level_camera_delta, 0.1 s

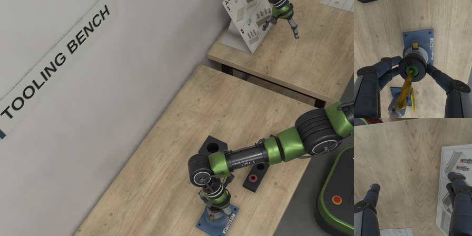R 278 1232 1227, 0 100 0, -84 0 54, 126, tips 0 -75 146, 12 74 147, -12 74 147. L -57 1224 442, -11 99 12, 71 16 -69, 44, tips 0 32 145, 12 -29 147, -12 -29 146. Base. Camera 1373, -13 83 54, 99 15 0

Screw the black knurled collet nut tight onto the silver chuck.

R500500500 L499500499499577501485t500487497i500510498m500508498 B500500500
